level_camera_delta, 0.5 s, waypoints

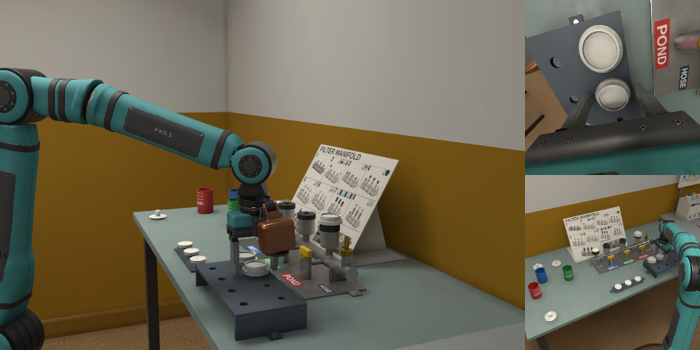R -16 376 1084, 0 100 0, 93 0 36, 76. Camera 439, 0 16 99, 100 0 0

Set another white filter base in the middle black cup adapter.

R500485500500500501475
